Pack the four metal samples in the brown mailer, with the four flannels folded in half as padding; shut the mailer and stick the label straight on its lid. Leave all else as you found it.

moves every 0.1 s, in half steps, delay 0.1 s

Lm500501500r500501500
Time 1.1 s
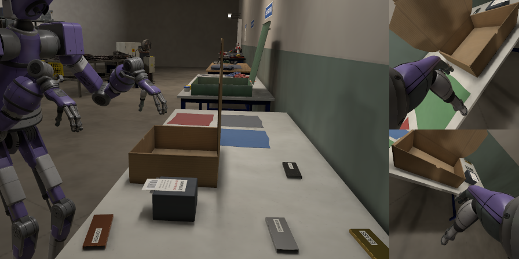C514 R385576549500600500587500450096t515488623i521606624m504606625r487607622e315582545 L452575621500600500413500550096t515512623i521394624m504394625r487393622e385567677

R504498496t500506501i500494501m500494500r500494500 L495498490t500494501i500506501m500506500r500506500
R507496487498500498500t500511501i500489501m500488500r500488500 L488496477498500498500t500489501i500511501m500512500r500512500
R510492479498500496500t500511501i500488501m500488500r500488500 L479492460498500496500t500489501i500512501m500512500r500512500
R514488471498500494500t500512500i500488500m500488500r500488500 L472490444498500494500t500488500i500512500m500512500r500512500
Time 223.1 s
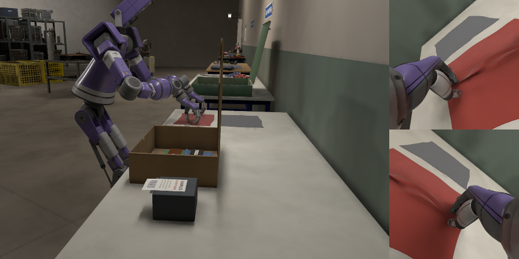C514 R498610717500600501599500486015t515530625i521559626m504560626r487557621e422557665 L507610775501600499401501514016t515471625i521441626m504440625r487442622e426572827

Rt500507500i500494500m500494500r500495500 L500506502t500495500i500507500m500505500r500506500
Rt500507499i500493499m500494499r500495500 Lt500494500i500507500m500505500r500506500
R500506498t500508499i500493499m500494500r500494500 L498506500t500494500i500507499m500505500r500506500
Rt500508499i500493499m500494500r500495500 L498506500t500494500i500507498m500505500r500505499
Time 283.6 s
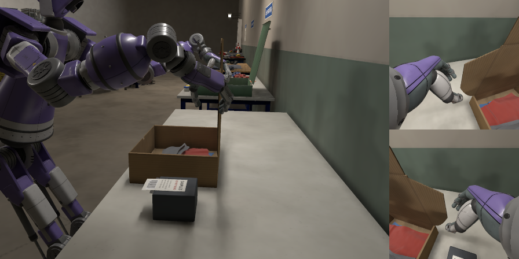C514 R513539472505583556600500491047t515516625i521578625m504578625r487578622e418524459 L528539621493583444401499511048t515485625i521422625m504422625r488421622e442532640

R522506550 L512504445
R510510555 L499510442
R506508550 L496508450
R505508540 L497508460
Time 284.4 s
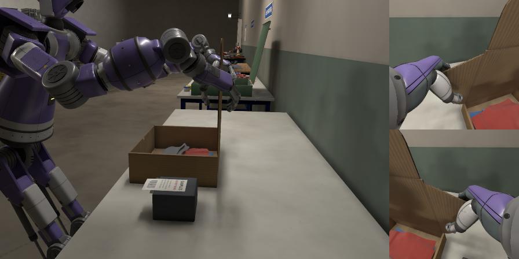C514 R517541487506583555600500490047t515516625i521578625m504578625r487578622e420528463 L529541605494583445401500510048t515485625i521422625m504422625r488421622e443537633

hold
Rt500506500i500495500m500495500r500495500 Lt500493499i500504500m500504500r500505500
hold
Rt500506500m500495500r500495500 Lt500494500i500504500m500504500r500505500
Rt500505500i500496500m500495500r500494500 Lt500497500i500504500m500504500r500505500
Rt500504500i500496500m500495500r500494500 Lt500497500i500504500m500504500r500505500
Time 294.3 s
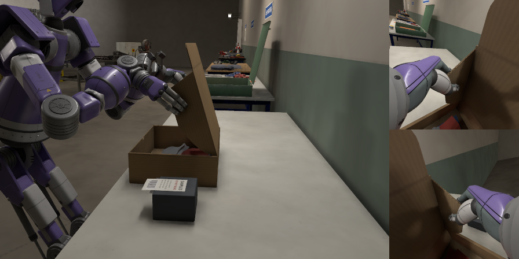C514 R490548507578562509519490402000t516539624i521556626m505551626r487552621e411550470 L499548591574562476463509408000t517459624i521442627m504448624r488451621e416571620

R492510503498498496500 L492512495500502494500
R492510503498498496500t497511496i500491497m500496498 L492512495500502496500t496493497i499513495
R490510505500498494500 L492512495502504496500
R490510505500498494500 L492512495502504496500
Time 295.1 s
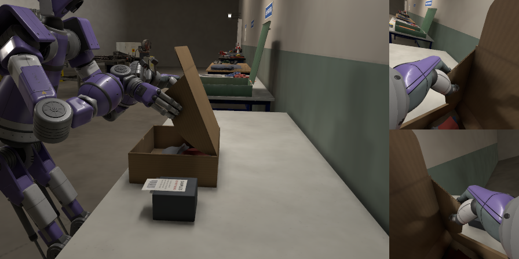C514 R486551507583555508517488402000t516539624i522556626m505551626r487552621e407552467 L495551591580554476464512407000t516460624i521443626m504448624r488451621e408574624

R492510505500498496500 L492514495502504496500
R492510505498500496500 L494514494502502496500
R492512505498500494500 L492514497500502496500
R492512505498498494500 L492514497500502496500
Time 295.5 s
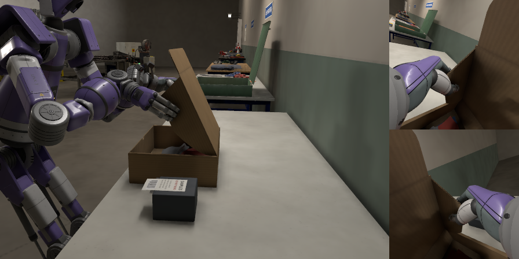C514 R484553507586551507516486402000t516539624i522556626m505551626r487552621e404554467 L493553591583551476465513407000t516460624i521443626m504448624r488451621e404576626

R492512505498498496500 L494514494500502496500
R494512502498498496500 L494514496502502496500
R494512502500498496500 L492514497502504496500
R492512505500498496500 L494514494500504496500
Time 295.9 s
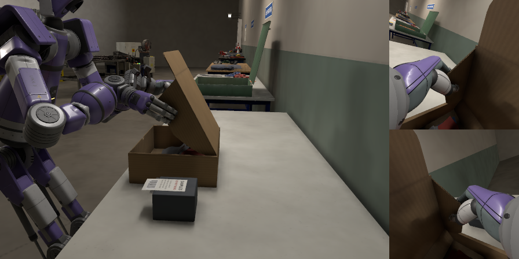C514 R482555507588546507516485402000t516539624i522555626m505551626r487552621e401555466 L491555592585546475465515407000t516460624i521443626m504448624r488451621e399577628

R492512505498498494500e484516505 L494514494500502494500
R492512505498498494500t496511496i499492497e483518507 L492516497502502494500
R492512505498498496500e484516505 L494514496502502496500
R496510504498500496500e485514507 L496512496500502496500
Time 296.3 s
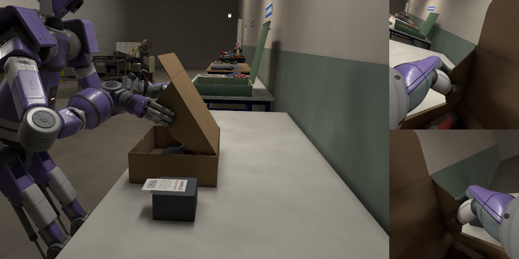C514 R481557508590543507516484403000t516539624i521556626m505551626r487552621e398558466 L490556592587542475466516407000t516460624i521443626m504448624r488451621e396578630

R496510502500500496500e485514507 L496512494
R498508502e488508503 L498510494
hold
L502506494502504500500
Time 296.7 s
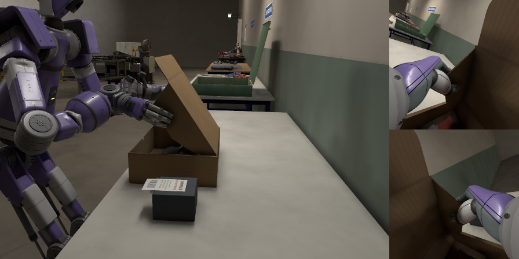C514 R480558508592540507515483402000t516539624i521556626m505551626r487552621e395560467 L489558592588540475467516407000t516460624i521443626m504448624r488451621e394578630

hold
hold
R498506502498498498500 L498508494500502500500
R494512502498498496500e484514505 L496514494500502496500
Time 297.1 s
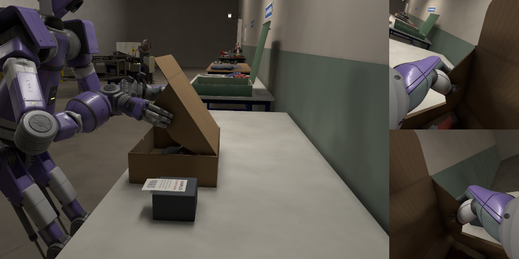C514 R480558508592539507515483403000t516539624i521556626m505551626r487552621e395560467 L488558592589539475467517407000t516460624i521443626m504448624r488451621e393578631

R492516503498500494500e475520510 L492518497500502494500
R490520505497500492500e475518508 L490522497501502492500
R490522503497498490500e476512504 L490524497501502490500
R490524503497498490500e480510500 L490526497499502490500
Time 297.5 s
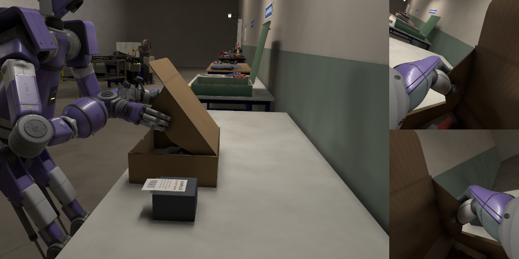C514 R478561508594533507513481403000t516539624i521556626m505551626r487552621e389564468 L486561592591532475468519407000t516460624i521443626m504448624r488451621e389578633

R490522503497500488500e484506501 L492524497499502490500
R492522505497500490500 L492524497501502490500
R492524503497498490500 L492526497501502490500
R490524501497498490500 L492526499499502490500
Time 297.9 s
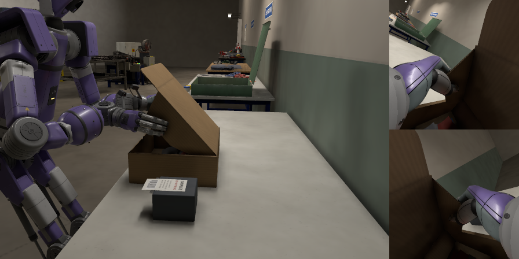C514 R476564508597525506511479403000t516539624i521556626m505551626r487552621e387565469 L484564592594525475470520407000t516460624i521443626m504448624r488451621e385578634

R492522501497500490500 L492526501499502490500
R492522499499500490500 L492526501501502492500
R494520496499498492500t496511496i499491497m500497499 L494522502501502492500
R496518494498498494500i499490496 L496520504502502494500
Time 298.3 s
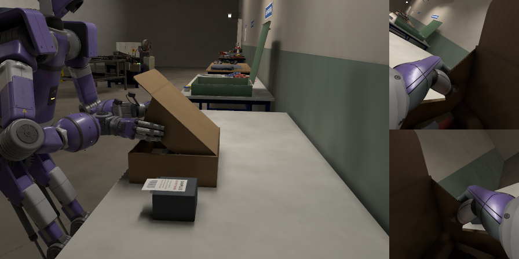C514 R474568507598517506510478403000t515539624i521555625m505551626r487552621e383566469 L482568593595517475471522407000t516460624i521443626m504448624r488451621e381578636

R496514494498500496500 L498516504502502496500i499514496
R498510496498500498500 L500512504
R500506498 L500508502
R502504500498500500500
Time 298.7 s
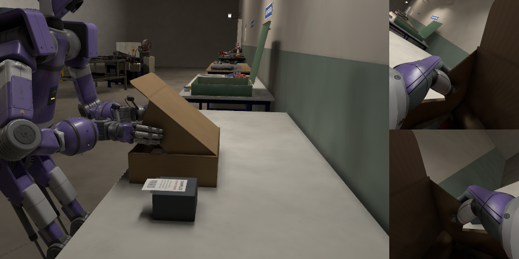C514 R473570506599514506509477403000t514539624i521554625m504551626r487552621e381566468 L482570595596513474472523407000t515461624i520445626m504448624r488451621e380578638

R502502500
hold
Lt499493498i500509497
R502502500 Lt500498499i500503499m500501500
R502502498 L502506500t500501500i500499500m500499500
R502502496 L502506502t500501500m500498500r500498500
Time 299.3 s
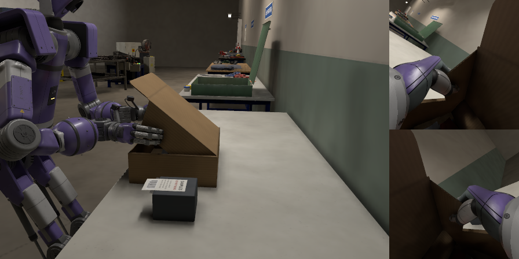C514 R473570506599513506509477403000t514539624i521554625m504551626r487552621e381566468 L482570595596514474472523407000t516461624i521444627m504448624r488451621e380578638

R502502496 Lt499502500i500498500m500497500r500497500
R500502496 L502502500500500500500t499503500i500498500m500497500r500496500
Lt500506500i499494499m500494500r500492500
L502500500t500511500i499487498m500489500r500486500
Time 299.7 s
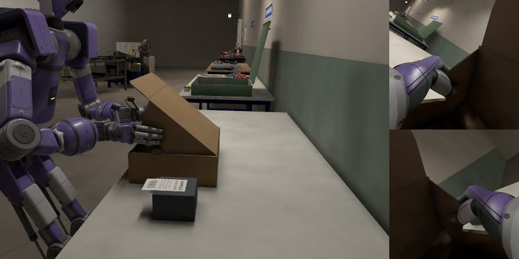C514 R473570506599514506510477403000t514538625i521553625m504550626r487552621e381566468 L482571595596514474471523407008t515465624i521441627m504444624r488446621e380578638

Lt500511500i500489498m500488500
Lt500507500i501493499m500491501r500489501
Rt498513495i500493497 Li501499500r500494501
L498500500502500500500t500502501i501500501m500497501r500495501
